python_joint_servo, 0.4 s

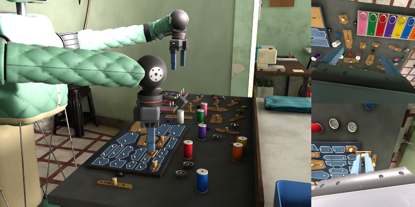R joints 102 51 -106 100 -84 82 25, 807 -305 904, 0 -1 -100, 37 -93 1, 11. L joints 101 67 -88 120 100 -98 53, 643 354 1028, 0 0 -100, 0 100 0, 110. Torso joints 563. Camera 1152 -1035 1250, -40 88 -27, 91 41 -1
right.servo_j([1.786, 0.893, -1.853, 1.738, -1.469, 1.432, 0.439])
right.gripper.move(0.011)
left.servo_j([1.769, 1.173, -1.538, 2.090, 1.740, -1.714, 0.931])
left.gripper.move(0.110)
torso.move(0.563)

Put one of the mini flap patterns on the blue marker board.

right.servo_j([1.789, 0.941, -1.893, 1.945, -1.510, 1.383, 0.579])
right.gripper.move(0.000)
left.servo_j([1.773, 1.171, -1.536, 2.086, 1.744, -1.720, 0.930])
torso.move(0.559)
